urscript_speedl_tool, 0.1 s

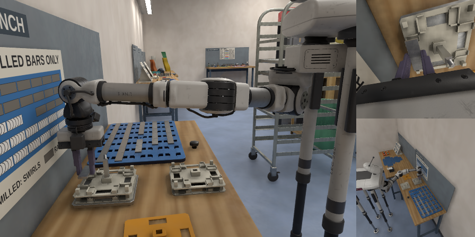R -267 306 661, 0 100 0, 100 0 8, 24. Base. Camera 377, -1 24 97, 100 3 0

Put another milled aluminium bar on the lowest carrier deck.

speedl(in_tool([0.001, 0.000, 0.061, 0.00, 0.00, 0.09]), a=5)
rq_move(222)
set_base([0.000, 0.000, 0.00])
